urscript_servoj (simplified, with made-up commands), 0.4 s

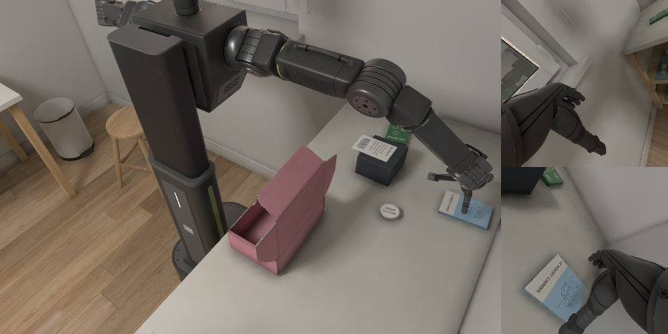R joints 41 98 -107 56 26 34 56, 225 -761 862, 1 -26 -97, 100 5 0, 81, tips 12 -23 96, 18 102 97, 3 102 98, -11 102 95, -23 98 78. L joints 42 81 -61 135 48 -37 32, 424 207 967, 17 -12 -98, -80 56 -21, 79, tips 13 6 104, 17 -85 105, 3 -85 105, -11 -85 102, -23 -82 89. Torso joints 755. Base. Camera -592 -735 1665, 52 48 -71, 60 -79 -9
right: servoj([0.7182, 1.7124, -1.8719, 0.9836, 0.4622, 0.6000, 0.9840])
right: rq_move(0)
right: set_thumb([0.012, -0.023, 0.096])
right: set_index([0.018, 0.102, 0.097])
right: set_middle([0.003, 0.102, 0.098])
right: set_ring([-0.011, 0.102, 0.095])
right: set_little([-0.023, 0.098, 0.078])
left: servoj([0.7334, 1.4070, -1.0639, 2.3561, 0.8420, -0.6454, 0.5547])
left: rq_move(6)
left: set_thumb([0.013, 0.006, 0.104])
left: set_index([0.017, -0.085, 0.105])
left: set_middle([0.003, -0.085, 0.105])
left: set_ring([-0.011, -0.085, 0.102])
left: set_little([-0.023, -0.082, 0.089])
set_torso([0.755])
set_base([0.000, 0.000, 0.0000])

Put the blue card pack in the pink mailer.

right: servoj([0.6917, 1.5635, -2.0150, 0.8301, 0.7121, 0.6651, 0.8567])
right: set_middle([0.003, 0.101, 0.098])
right: set_ring([-0.010, 0.102, 0.095])
right: set_little([-0.024, 0.099, 0.077])
left: servoj([0.7330, 1.4078, -1.0641, 2.3564, 0.8417, -0.6445, 0.5549])
left: rq_move(5)
left: set_middle([0.003, -0.086, 0.105])
left: set_ring([-0.011, -0.084, 0.102])
left: set_little([-0.024, -0.085, 0.087])
set_base([0.000, 0.000, 0.0003])
